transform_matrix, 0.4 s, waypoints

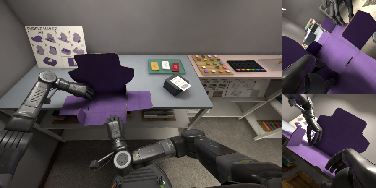R 352 133 787, 59 26 -76, 76 14 64, 29, tips 15 25 124, 21 69 126, 4 69 125, -12 69 122, -27 72 109. L 540 285 800, 23 -21 -95, 19 97 -17, 0, tips 19 -46 122, 23 -58 126, 3 -54 126, -12 -52 121, -27 -51 109. Base. Head -5 47. Camera 105 -6 1340, 63 -6 -77, -8 -100 1
right matrix: -0.274 0.756 0.594 0.352 0.955 0.140 0.262 0.133 0.115 0.639 -0.761 0.787; gripper: 0.029; thumb: 0.015 0.025 0.124; index: 0.021 0.069 0.126; middle: 0.004 0.069 0.125; ring: -0.012 0.069 0.122; little: -0.027 0.072 0.109
left matrix: -0.954 0.190 0.230 0.540 0.142 0.967 -0.210 0.285 -0.262 -0.168 -0.950 0.800; gripper: 0.000; thumb: 0.019 -0.046 0.122; index: 0.023 -0.058 0.126; middle: 0.003 -0.054 0.126; ring: -0.012 -0.052 0.121; little: -0.027 -0.051 0.109
base: 0.000 0.000 0.000
head: -0.082 0.813

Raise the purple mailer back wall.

right matrix: -0.273 0.758 0.592 0.354 0.955 0.142 0.260 0.133 0.113 0.636 -0.763 0.785; thumb: 0.015 0.024 0.124
left matrix: -0.960 0.186 0.210 0.536 0.144 0.970 -0.198 0.287 -0.241 -0.159 -0.957 0.785; thumb: 0.018 -0.064 0.113; index: 0.020 -0.041 0.119; middle: 0.004 -0.046 0.122; ring: -0.012 -0.051 0.121; little: -0.027 -0.049 0.108
